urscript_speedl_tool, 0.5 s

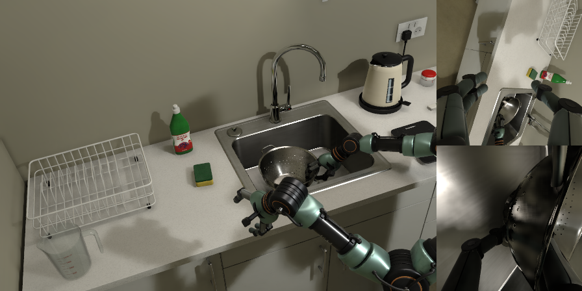R 245 1226 1273, -63 77 9, -77 -64 10, 0, tips 0 -8 145, 12 6 146, -12 6 146. L -15 911 820, -44 75 49, -47 -66 59, 74, tips 0 47 145, 12 -45 146, -12 -45 147. Camera 2021, -7 62 78, 99 10 0

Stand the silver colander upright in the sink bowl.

speedl(in_tool([0.000, 0.000, -0.002, -0.01, -0.01, 0.00]), a=5) # right
rq_move(235) # right
set_thumb([0.000, -0.047, 0.017]) # right
set_index([0.000, 0.038, 0.011]) # right
set_middle([0.000, 0.039, 0.011]) # right
speedl(in_tool([0.000, 0.000, 0.000, 0.00, 0.00, 0.00]), a=5) # left
rq_move(104) # left
set_thumb([0.000, 0.000, 0.000]) # left
set_index([0.000, 0.000, 0.000]) # left
set_middle([0.000, 0.000, 0.000]) # left
